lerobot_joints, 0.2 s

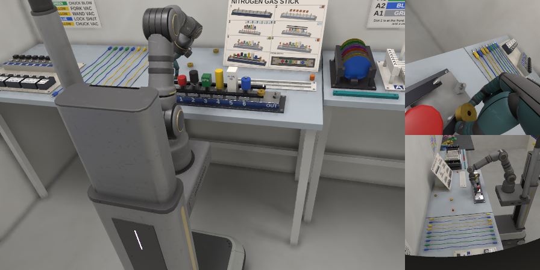R joints -3 18 0 100 39 72 -112, 430 125 925, 0 0 -100, -17 99 0, 14, tips 12 21 105, 12 57 106, 6 38 53. Torso joints 468. Base. Camera -613 -358 1509, 74 27 -62, 27 -96 -9
{"j1.pos": -3.5, "j2.pos": 17.6, "j3.pos": -0.2, "j4.pos": 100.3, "j5.pos": 38.9, "j6.pos": 71.7, "j7.pos": -112.3, "grip.pos": 17, "thumb_x.pos": 12.3, "thumb_y.pos": 21.0, "thumb_z.pos": 104.5, "index_x.pos": 12.4, "index_y.pos": 56.6, "index_z.pos": 105.7, "middle_x.pos": 5.8, "middle_y.pos": 38.1, "middle_z.pos": 52.5, "t1.pos": 468.3, "forward.pos": 0.0, "left.pos": 0.0, "turn_left.pos": 0.0}

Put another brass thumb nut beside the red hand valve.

{"j1.pos": -3.5, "j2.pos": 17.7, "j3.pos": -0.2, "j4.pos": 100.3, "j5.pos": 38.9, "j6.pos": 71.6, "j7.pos": -112.4, "grip.pos": 22, "thumb_x.pos": 12.4, "thumb_y.pos": 18.1, "thumb_z.pos": 104.6, "index_x.pos": 12.7, "index_y.pos": 59.7, "index_z.pos": 105.8, "middle_x.pos": 5.8, "middle_y.pos": 37.6, "middle_z.pos": 53.2, "t1.pos": 468.1, "forward.pos": 0.1, "left.pos": 0.1, "turn_left.pos": 0.0}
